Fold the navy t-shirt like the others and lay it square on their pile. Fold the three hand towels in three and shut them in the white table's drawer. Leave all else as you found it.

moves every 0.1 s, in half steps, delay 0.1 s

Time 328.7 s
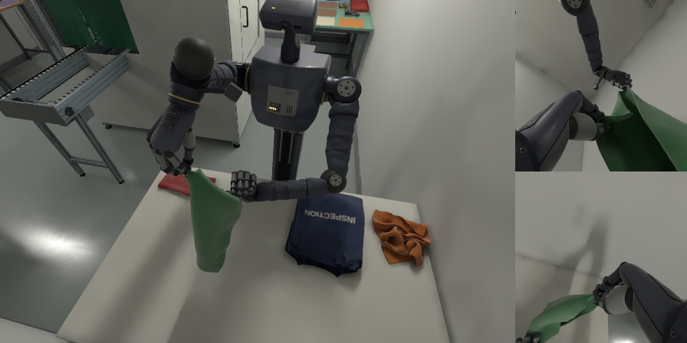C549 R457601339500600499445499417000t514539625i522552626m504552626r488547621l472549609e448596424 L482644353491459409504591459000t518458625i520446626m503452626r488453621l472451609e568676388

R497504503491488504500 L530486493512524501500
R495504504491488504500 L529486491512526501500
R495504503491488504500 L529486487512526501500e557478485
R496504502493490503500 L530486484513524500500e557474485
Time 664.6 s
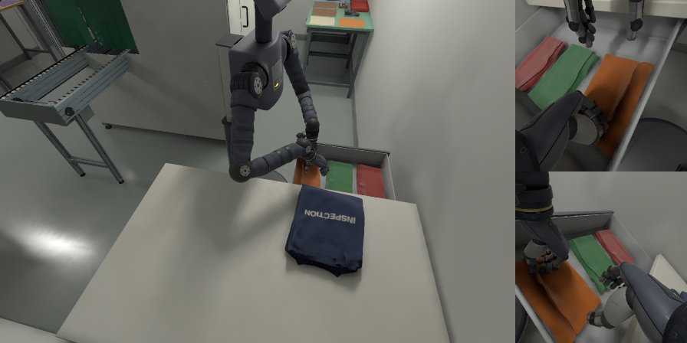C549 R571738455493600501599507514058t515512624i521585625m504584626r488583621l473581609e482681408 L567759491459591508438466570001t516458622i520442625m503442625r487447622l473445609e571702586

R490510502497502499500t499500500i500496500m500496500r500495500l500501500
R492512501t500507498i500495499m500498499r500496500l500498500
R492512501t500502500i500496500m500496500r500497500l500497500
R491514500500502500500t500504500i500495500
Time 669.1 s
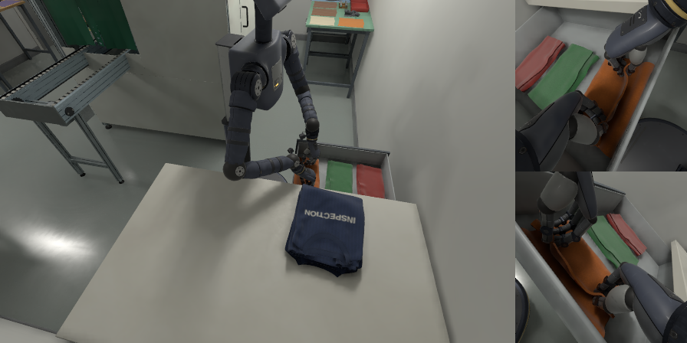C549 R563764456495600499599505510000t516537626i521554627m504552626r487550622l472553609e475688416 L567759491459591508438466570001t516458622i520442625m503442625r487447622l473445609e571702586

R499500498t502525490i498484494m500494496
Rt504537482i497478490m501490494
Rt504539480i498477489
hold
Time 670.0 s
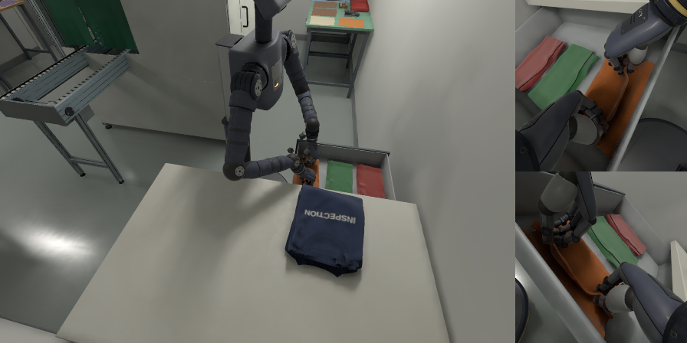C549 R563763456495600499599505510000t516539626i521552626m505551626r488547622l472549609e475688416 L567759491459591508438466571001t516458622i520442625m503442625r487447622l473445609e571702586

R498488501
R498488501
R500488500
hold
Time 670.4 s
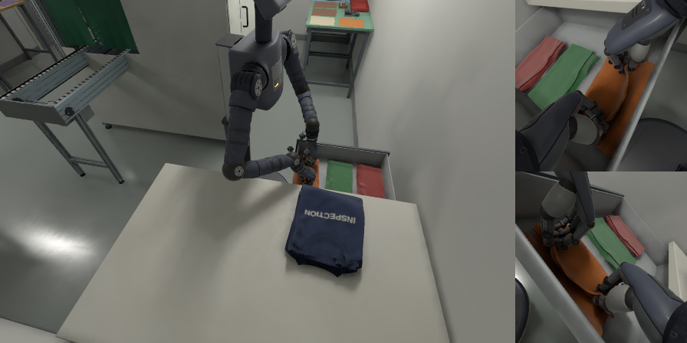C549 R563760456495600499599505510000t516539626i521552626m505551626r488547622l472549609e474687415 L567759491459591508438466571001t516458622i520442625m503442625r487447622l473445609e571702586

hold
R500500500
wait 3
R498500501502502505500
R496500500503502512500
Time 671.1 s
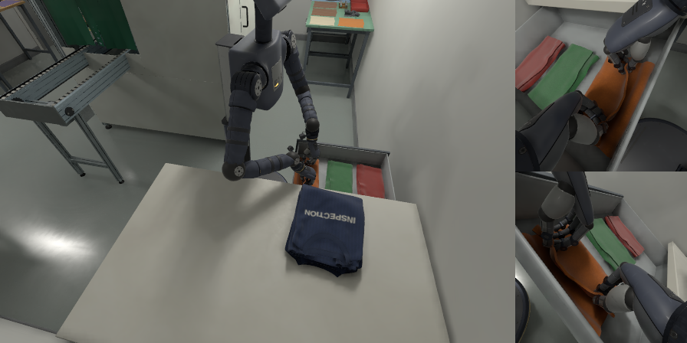C549 R563760456495600499599505510000t516539626i521552626m505551626r488547622l472549609e474687415 L567759491459591508438466571001t516458622i520442625m503442625r487447622l473445609e571702586

R494498501503500516500
R495498502503498516500
R496498502504500514500
R496500500504500514500
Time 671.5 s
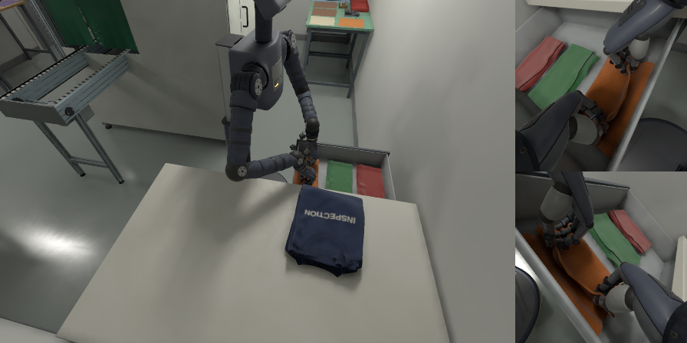C549 R561760456484599502598516510000t516539626i521552626m505551626r488547622l472549609e478686413 L567759491459591508438466570001t516458622i520442625m503442625r487447622l473445609e571702586

R494500501505500515500
R495500502505500515500
R495500502503500516500
R496498500502500514500
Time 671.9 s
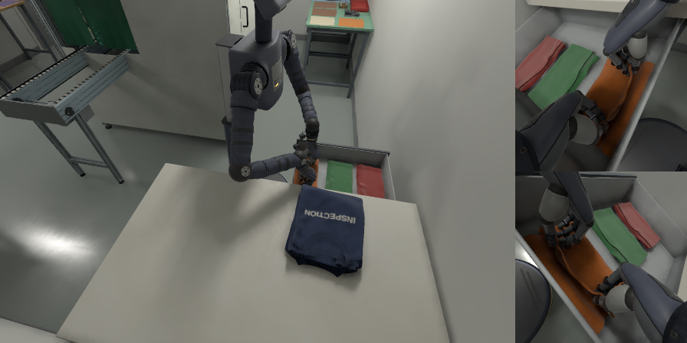C549 R560760457473596505596526511000t516539626i521552626m505551626r488547622l472549609e481686413 L567759491459591508438466570001t516458622i520442625m503442625r487447622l473445609e571702586

R497498499501500508500
hold
hold
hold
Rt504538481i498478490 L501502502t503474487
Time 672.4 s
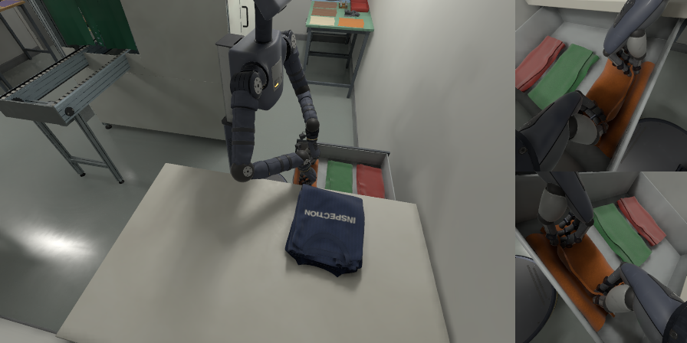C549 R559759457469595506595531511000t516539626i521552626m505551626r488547622l472549609e483686412 L567759491459591508438466571001t516458622i520442625m503442625r487447622l473445609e571702586

R502502499t502526488i499488495m499497497r499506501l499506501 Lt502484493i500510496m501503498r500496500l499495501
Rt500502497i500507501m499511500r499515501l498515501 L500502500t500505500i501497499m501493500r500489500l500490501
R502502499t499484499i500518500m499516500r500526502l500521500 L502502499t499519502i501487500m500487501r500485500l500482500
Rt499480499i499518499m500520500r500516499 L502502499t499522502i500486500m500487501r501489499l500487500
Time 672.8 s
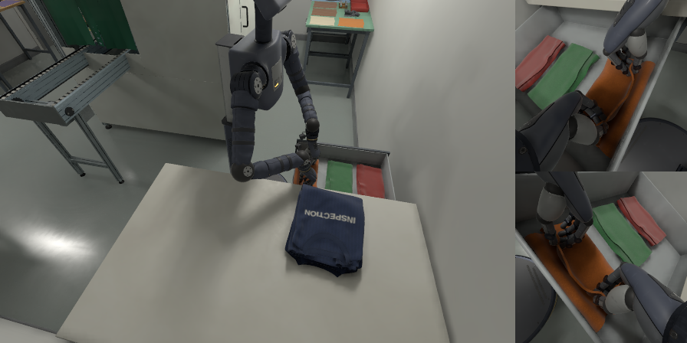C549 R559760456469595506595531511001t515540624i522556627m504557625r487557623l471559610e483686412 L567759491459591508438466570006t516460622i521439625m504438624r487440622l472438610e570702586

R503502501t500481500i499516499r501507498 L502502499t499518502r500491500l500490499
Rt500493500i500506499m500506500r501504498l501506499 Lt500507500i500497500m500497500r500494500
Lt500501500
Rr500503500 L500500500
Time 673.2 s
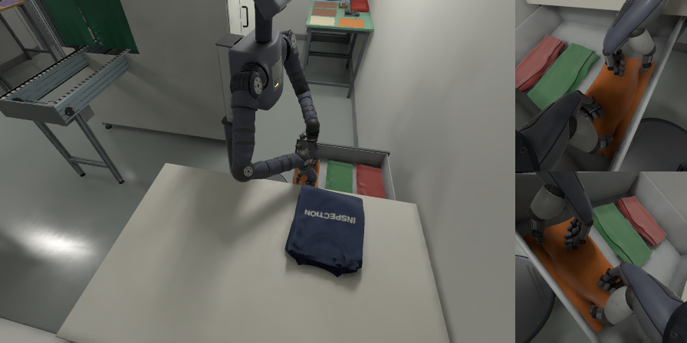C549 R560760457469595506595531511037t515520624i521573625m504573625r488571621l472573609e484686413 L568760491459591508438466570037t515479624i521427625m504427625r488428622l472425609e571702586

Rt500501500
hold
R502500499
L502500499
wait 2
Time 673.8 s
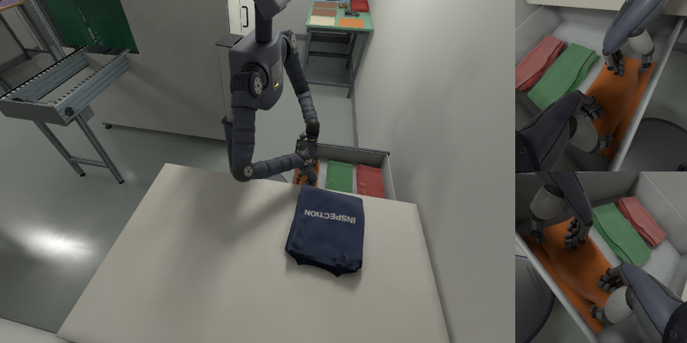C549 R560760456469595506595531511036t515521624i521572625m504573625r487573621l472575609e484686413 L568760491459591508438466570037t515479624i521428625m504427625r488427622l472425609e571702586

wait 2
R498498501 L501496502
R498494501 L501494502
R498490501 L500492500
R498488501 L500488500
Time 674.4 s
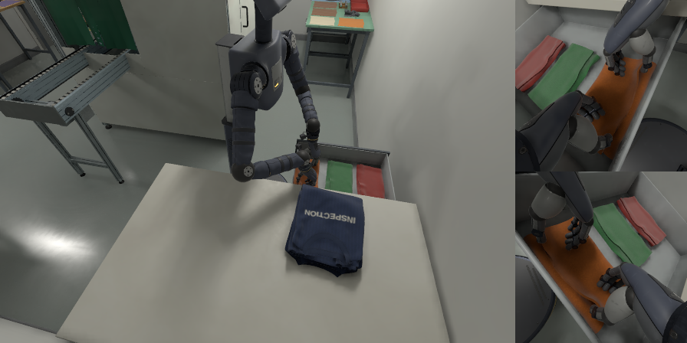C549 R560760456469595506595531511036t515521624i521572625m504573625r487573621l472575609e484686413 L568759491459591508438466570037t515479624i521428625m504427625r488427622l472425609e571702586

R498484501 L500484500
R500482500 L500482500
R500480500 L498480501
R500478500 L500478500499500498500
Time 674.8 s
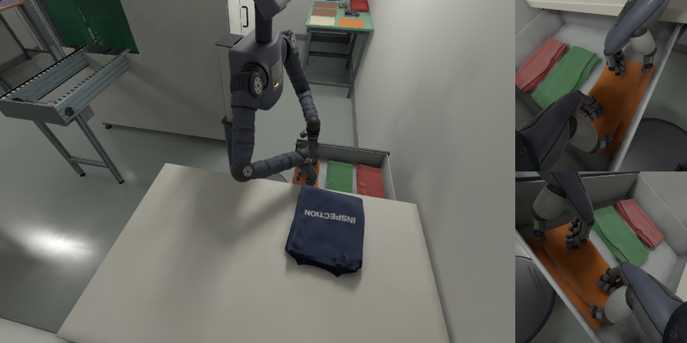C549 R559756457469595506595530511036t515521624i521572625m504573625r487573621l472575609e483685412 L568756491459591508438466570037t515479624i521428625m504427625r488427622l472425609e571701586

R502474499499498494500 L503474501500496491500e507496501
R504468500497496488500 L505468502501494482500
R511462500495496485500 L511460504503492477500
R517454499495498485500 L519454507502492475500
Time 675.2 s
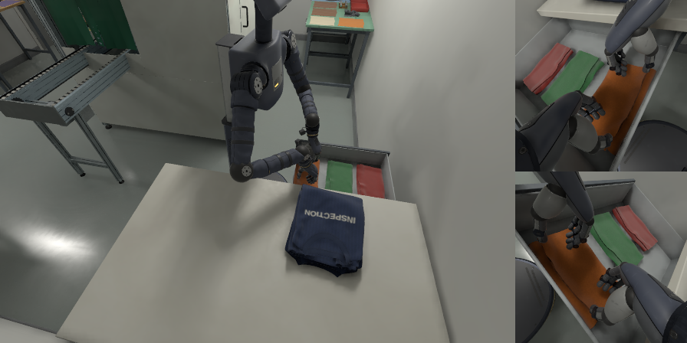C549 R560751456473596504596527512036t515521624i521572625m504573625r487573621l472575609e482683410 L569750491465594507434470569037t515479624i521428625m504427625r488427622l472425609e572701586

R523448498497496484500 L526448508503492477500
R528444498497496484500 L530444508503492477500
R531438497495496485500 L533440509501492478500
R531438497495496485500e514486487 L531442510501494478500
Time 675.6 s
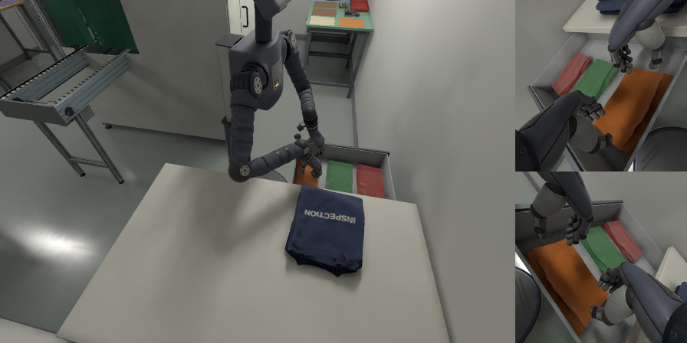C549 R564742456483599501598517514036t515521624i521572625m504572625r487573621l472575609e482681408 L574741493480598507426480565037t515479624i521428625m504427625r488427622l472425609e574700586

R519460498498498490500e511488491 L520462506502496486500
L508486503
R500500500
L500500500500500500500
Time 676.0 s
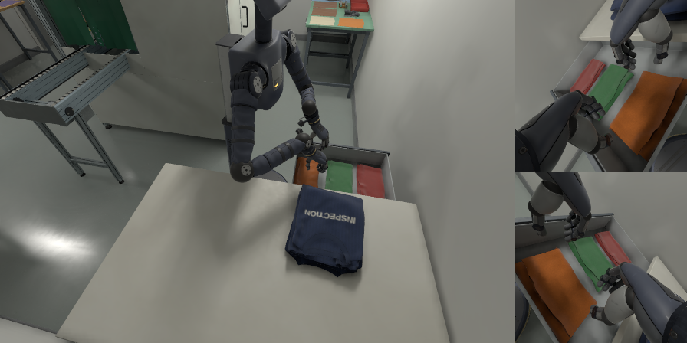C549 R570732455492600499598508515036t515521624i521572625m504572625r487573621l472575609e483679406 L580732494492599507422490561037t515479624i521428625m504427625r488427622l472425609e576699585

R503498501t500496500i500504500m500504500r500504500l500504500 L500498500
R514480496499502498500t500487500i500513500m500513500r500513500l500513500 L505488502497502499500
R527462488500506496500t500479500i500520500m500517500r500520500l500519498 L510476507497506497500
R535450484500508496500t500475500i500524500m500521501r500520500l500520495 L514470511496506495500
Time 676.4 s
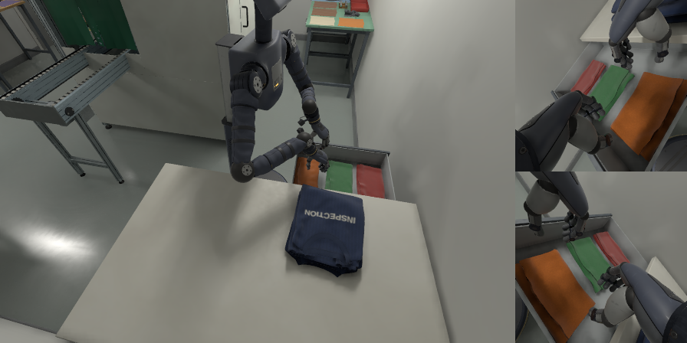C549 R571729455493600499599508514053t515513625i521581625m504581626r487582622l472585609e484679406 L580730494493600506422491562037t515479624i521428625m504427625r488427622l472425609e576699585

R535448484500508496500t500479499i500520499m500522500r500518500l500516493 L516470510496506495500
R531446486500506496500t500487498 L517472512496506495500
R530446484500506496500i500504499r500507500 L515474513498506495500e520484520
R529444482500508496500r500505500 L513478514498506495500
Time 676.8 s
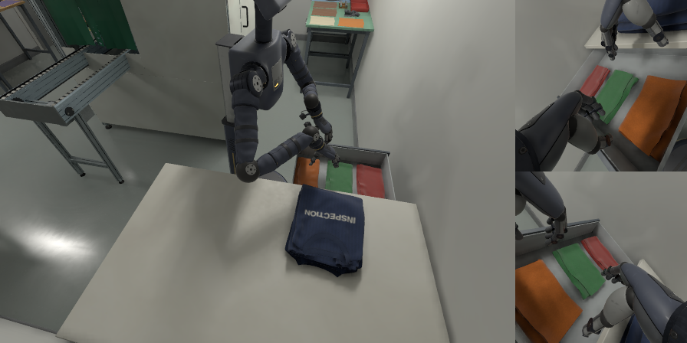C549 R579718451496600499600504509096t515488623i521605624m504605626r487603622l472603603e489677405 L584724497496600503425495566037t515479624i521428625m504427625r488427622l472425609e579697589

R529442482500508496500r500503500 L515480513496506495500
R527442483499506494500 L516480515494506496500
R527440483501508493500 L515480518496506495500
R526440484501508493500 L515482519495508494500
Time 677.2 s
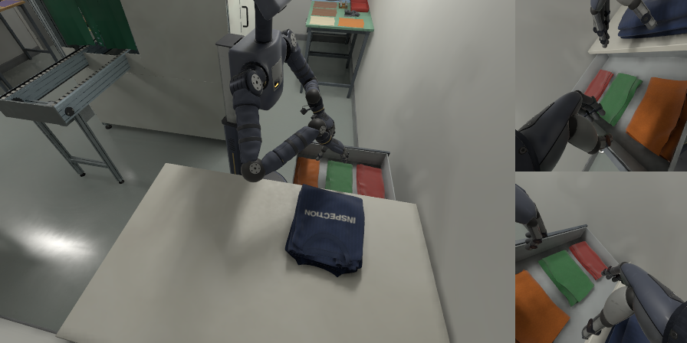C549 R585706447500600499600500503096t515487623i521605624m504606626r487607622l472603603e494675403 L587719500500600500428500569037t515479624i521428625m504427625r488427622l472425609e582693593

R525438482499508494500 L515484519493508494500
R525436482499508494500 L516486521493506494500
R525434482499508494500 L517486523495506494500
R522434481499508492500 L517488523495508494500
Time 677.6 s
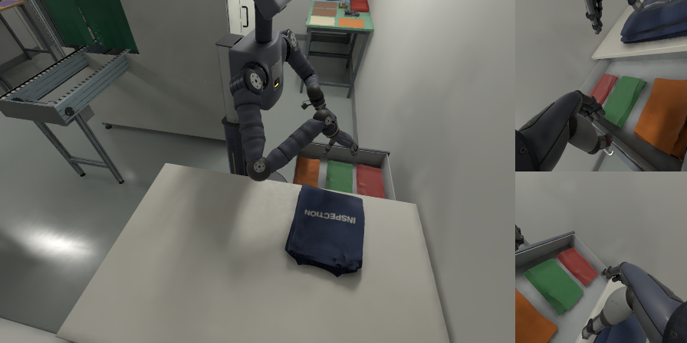C549 R591692444505600500600495497096t515487623i521605624m504606626r487607622l472603603e500672402 L590716504505600495432506573037t515479624i521428625m504427625r488427622l472425609e583690601

R520436482499508494500 L514490522494506496500
R512460488500506496500 L509494516497504497500
R505484496
hold
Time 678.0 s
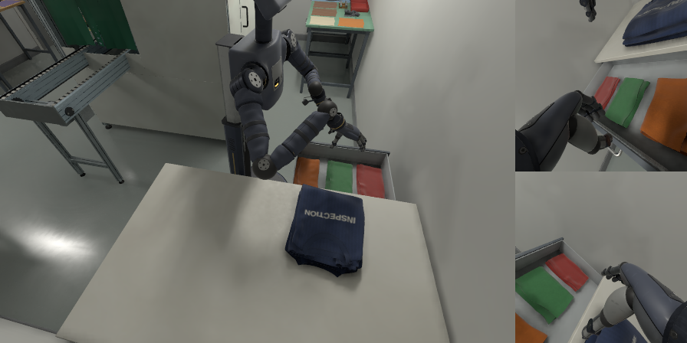C549 R594682441509600499599491492096t515487623i521605624m504606626r487607622l472603603e505669401 L593714508507599492435511575037t515479624i521428625m504427625r488427622l472425609e584685609

hold
hold
L502500499498500501500
L506502495497500499500
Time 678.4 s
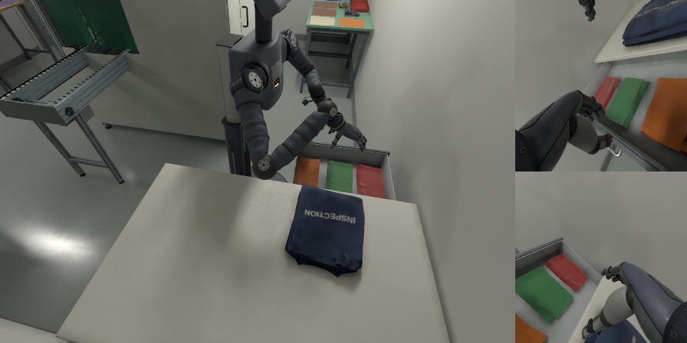C549 R594682441509600499599491492096t515487623i521605624m504606626r487607622l472603603e505669401 L593714508507599492435511575037t515479624i521428625m504427625r488427622l472425609e584685609

L511504491495500498500
L518504485490502498500
L527504481488502497500
L532506479487502495500
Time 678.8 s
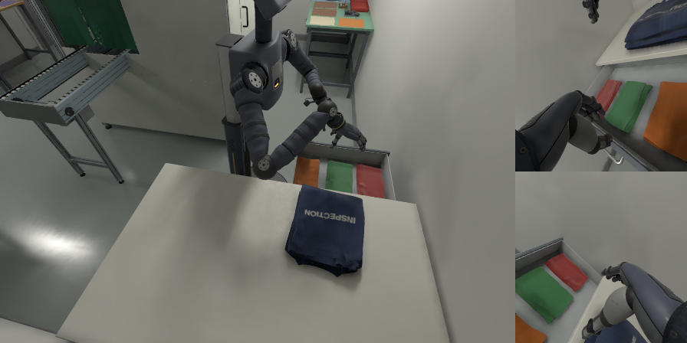C549 R594682441509600499599491492096t515487623i521605624m504606626r487607622l472603603e505669401 L596715505508599487436515575037t515479624i521428625m504427625r488427622l472425609e583685609

L537506475484502494500e502496504
L541506475479504492500e501494508
L548508474478504490500e498496510
L551508477478506490500
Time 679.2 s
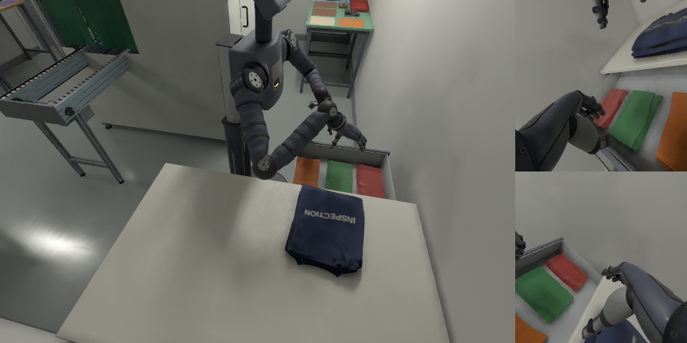C549 R594682441509600499599491492096t515487623i521605624m504606626r487607622l472603603e505669401 L605716499513596474439528574037t515479624i521428625m504427625r488427622l472425609e584684610

L552506479475508489500
L552508485475510487500
L551508492475512487500
L551506497476514485500
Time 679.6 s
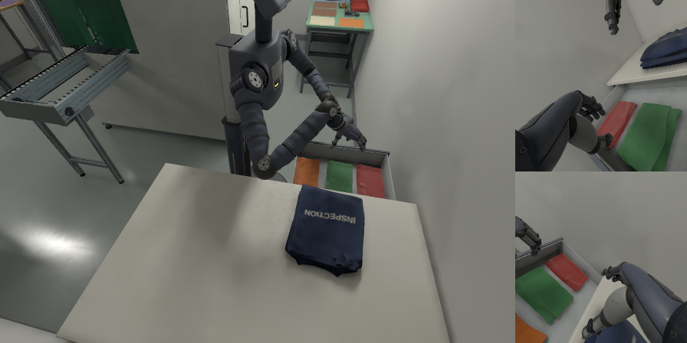C549 R594682441509600499599491492096t515487623i521605624m504606626r487607622l472603603e505669401 L616718494518589457447545571037t515479624i521428625m504427625r488427622l472425609e583684612

L547508503476516485500
L542510510477518484500
L534510517478520486500
L529510526481520487500
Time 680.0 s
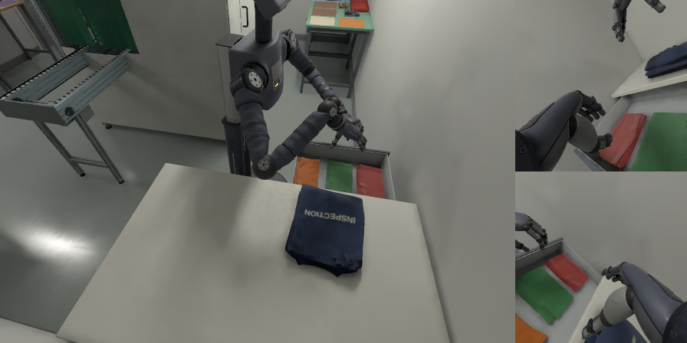C549 R594682441509600499599491492096t515487623i521605624m504606626r487607622l472603603e505669401 L626719495521578441461562568037t515479624i521428625m504427625r488427622l472425609e582683614

L524512533481522487500e496496511
L516514539483524488500e493498510
L507516545487526491500e495498509
L501516550487526491500
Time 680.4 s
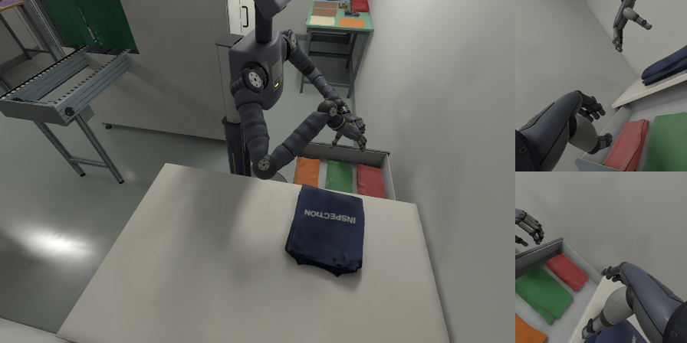C549 R594682441509600499599491492096t515487623i521605624m504606626r487607622l472603603e505669401 L630721502517568429479573565037t515479624i521428625m504427625r488427622l472425609e581682616

L496516554488526492500
L492514556489526494500e499496507
L489514558492524497500e496498506
L486516557493522499500e496498506
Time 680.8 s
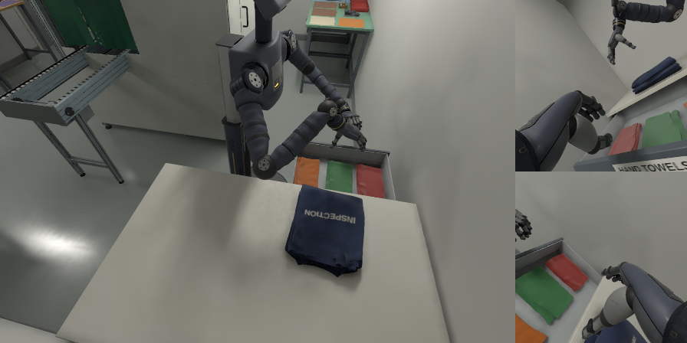C549 R594682441509600499599491492096t515487623i521605624m504606626r487607622l472603603e505669401 L629724513506561421495579561037t515479624i521428625m504427625r488427622l472425609e580681618

L485512555495522498500e500496504
L484510551495520498500e500496504
L487508548496518500500e499498503
L486508542496516502500e499498503
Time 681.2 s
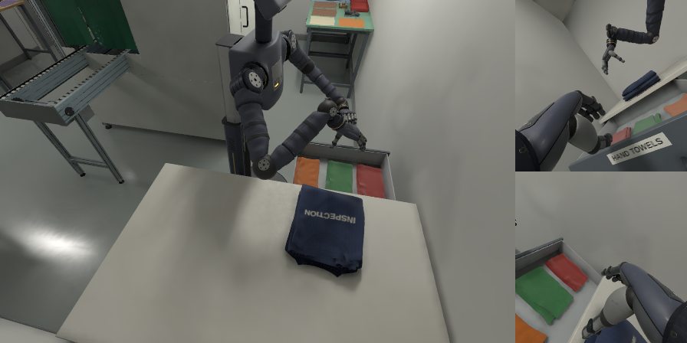C549 R594682441509600499599491492096t515487623i521605624m504606626r487607622l472603603e505669401 L625727525495557418505582557037t515479624i521428625m504427625r488427622l472425609e579681620

L489504534498512501500e499498503
L490504526498508501500
L493502519498506501500
L496502511
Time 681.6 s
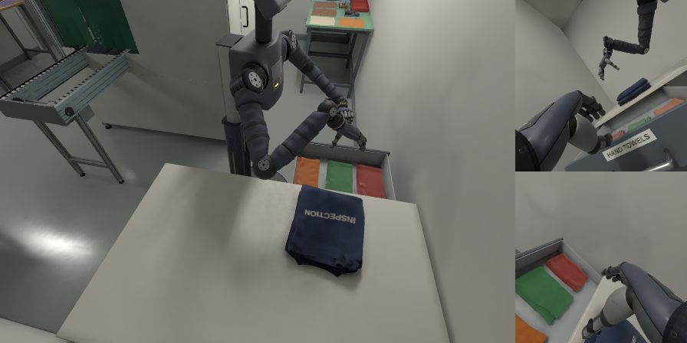C549 R594682441509600499599491492096t515487623i521605624m504606626r487607622l472603603e505669401 L623728532488556418509583555037t515479624i521428625m504427625r488427622l472425609e579680620

hold
hold
hold
R500506500 L499504498
R500518500e498512496 L500518500e502518499
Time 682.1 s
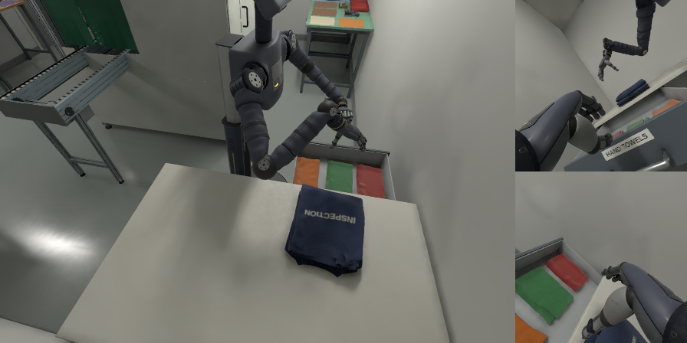C549 R594682441509600499599491492096t515487623i521605624m504606626r487607622l472603603e505669401 L622728532487556418509583555037t515479624i521428625m504427625r488427622l472425609e579680620

R500534500e498530496 L500534500e500536500
R500546500e497544499 L500546500e501546497
R500550500e496544502 L502550499e502546495
R500548500e497544499 L500548500e500546496
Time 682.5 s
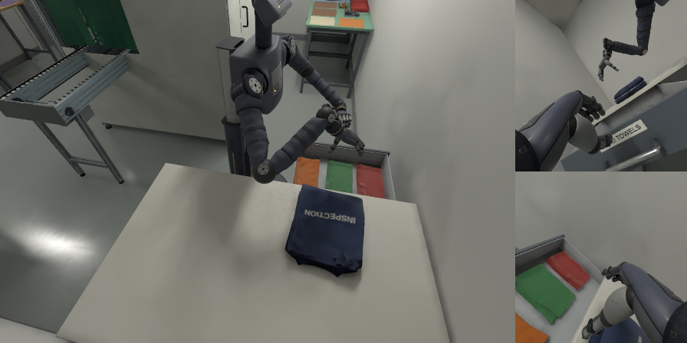C549 R594690441509600499599491492096t515487623i521605624m504606626r487607622l472603603e504674401 L622736532487556418509583555037t515479624i521428625m504427625r488427622l472425609e579686620

R500544500e498544501 L500544500e499544498
R500540500e500542500 L499540498e500540500
R500538500e500540500 L499538498e501540502
R500540500e500540500 L500538500e501540502
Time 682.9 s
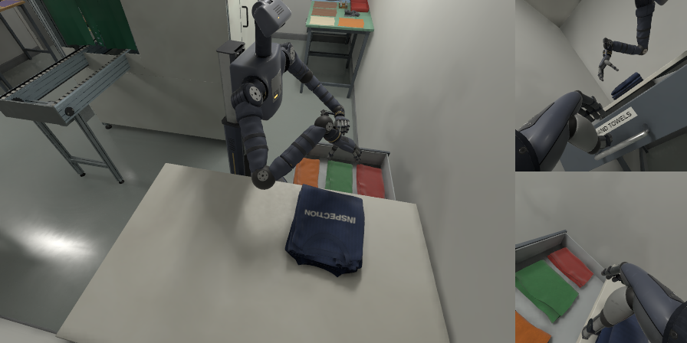C549 R594699441509600499599491492096t515487623i521605624m504606626r487607622l472603603e504683401 L622746532487556418509583555037t515479624i521428625m504427625r488427622l472425609e579696619

R500538500e500540500 L501538502e501540502
R500532500e504538498 L500532500e500536504
R500516500e505526498 L500518500e499524507
Le500510504
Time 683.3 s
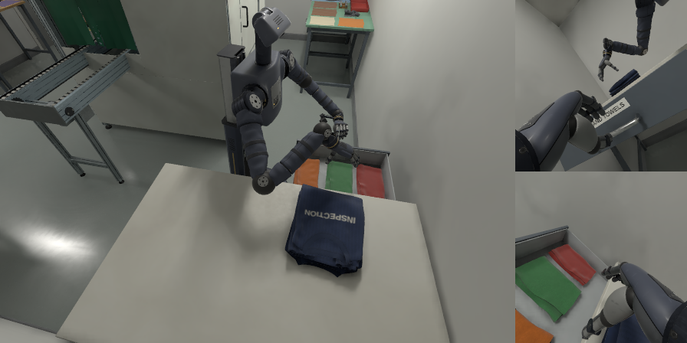C549 R594707441509600499599491492096t515487623i521605624m504606626r487607622l472603603e504692401 L622753532487556418509583555037t515479624i521428625m504427625r488427622l472425609e579704620

hold
L498500501
hold
R500502500
L498510486
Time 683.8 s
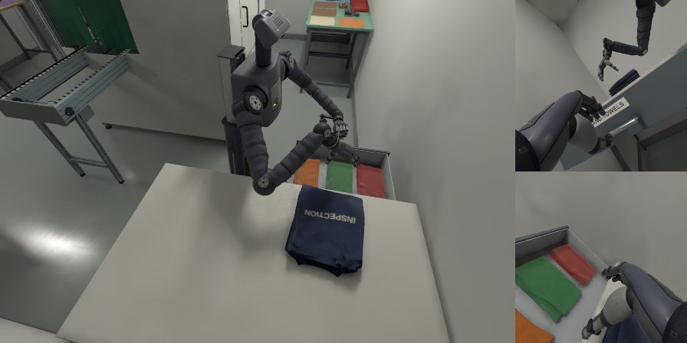C549 R594707441509600499599491492096t515487623i521605624m504606626r487607622l472603603e505693400 L622753532487556418509583555037t515479624i521428625m504427625r488427622l472425609e579705620

L495522469
L493528459501502502500
L493526461
L493522466502500499500
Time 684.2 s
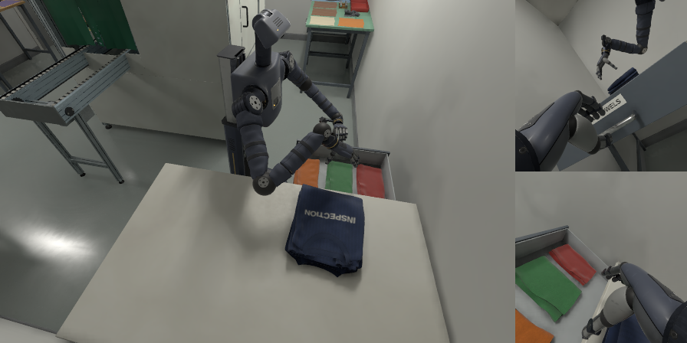C549 R594707441509600499599491492096t515487623i521605624m504606626r487607622l472603603e505693400 L621757527486556418509583555037t515479624i521428625m504427625r488427622l472425609e580708616

L494520472
L496516477
L497514479
L499510483
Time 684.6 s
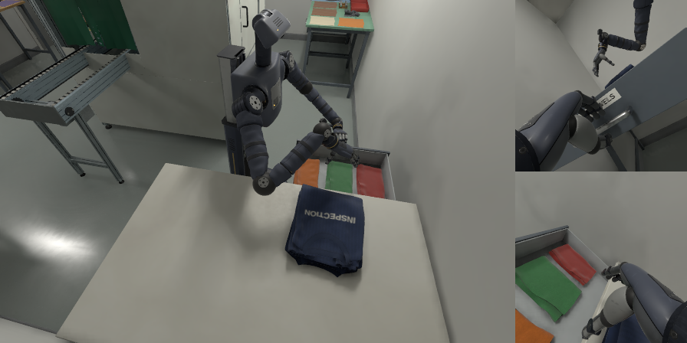C549 R594707441509600499599491492096t515487623i521605624m504606626r487607622l472603603e505693400 L620761521486556418509583555037t515479624i521428625m504427625r488427622l472425609e580711611

L499508487
L499506492
hold
hold
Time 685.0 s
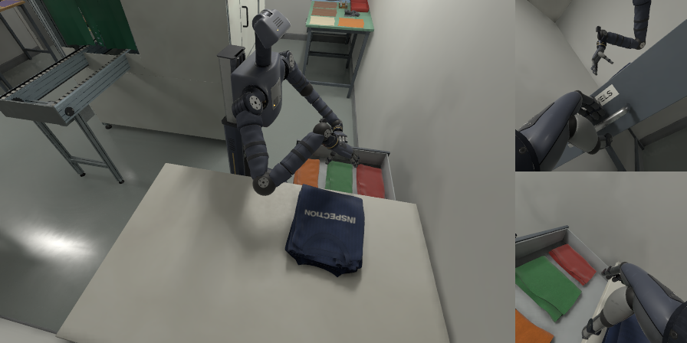C549 R594707441509600499599491492096t515487623i521605624m504606626r487607622l472603603e505693400 L620763518486556418509583556037t515479624i521428625m504427625r488427622l472425609e580713609

Lt500498500m500502500r500502500l500502500
Lt500495500i500503501m500505500r500505500l500506500
Lt500495500m500505500r500505500
Lt500495500i500505500m500505500r500505500l501505500
Lt500496500i500507500m500505500r500505500l501505500
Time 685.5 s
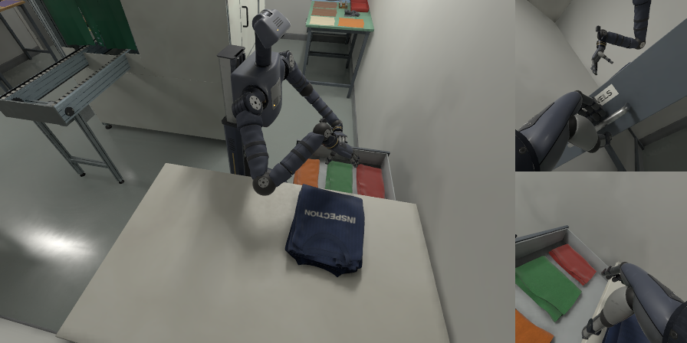C549 R594707441509600499599491492096t515487623i521605624m504606626r487607622l472603603e505693400 L620763518486556418509583556029t515475624i521430626m504431625r488431622l472430609e580713608

Lt500496500i500506500m500505500r500505500l500505500
Lt500496500i500506500m500505500r500505500l500505500
Lt500496500i500507500m500505500r500505500l500505500
Lt500496500i500506500m500505500r500505500l500505500
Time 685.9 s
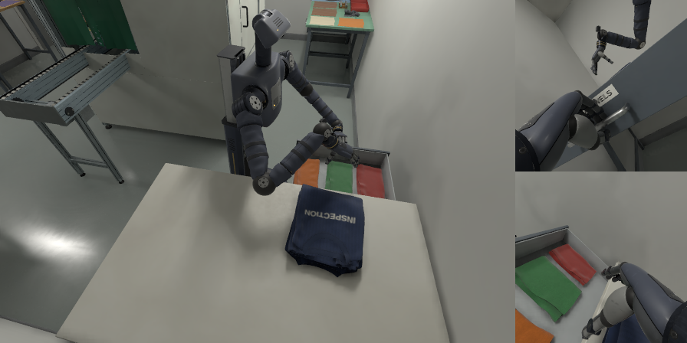C549 R594707441509600499599491492096t515487623i521605624m504606626r487607622l472603603e505693400 L620763518486556418509583556018t515470624i521437626m504437626r488437622l472436609e580713608

Lt500496500i500507500m500506500r500505500l500505500
Lt500496500i500507500m500506500r500505500l500505500
Lt500495500i500507500m500506500r500505500l500505500
Lt500497500m500505500r500505500l500505500
